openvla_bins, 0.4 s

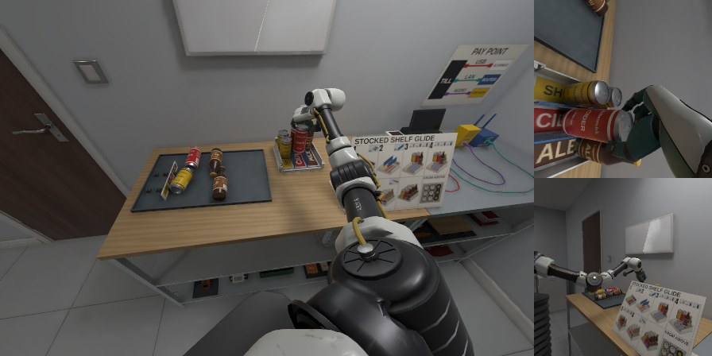R 162 -232 831, 20 29 94, -91 -29 28, 34, tips 17 13 124, 16 79 125, 7 45 63, -10 43 56, -22 42 51. Base. Head -40 43. Camera 602, 2 -71 -70

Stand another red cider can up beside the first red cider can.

127 138 144 128 128 128 51 128 128 128 128 128 128 128 128 128 128 128 128 128 128 128 128 128 128 128 128
